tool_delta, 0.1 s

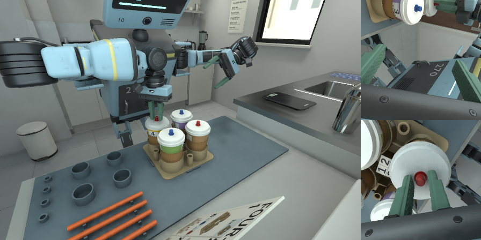R -88 281 543, -1 100 -1, -95 0 30, 22. L 140 170 715, -77 54 -35, -54 -84 -10, 97. Base. Camera 446, 0 48 88, 100 -1 0

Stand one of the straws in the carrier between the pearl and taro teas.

R508497474500501503504 L500500500500500500499 B500500500
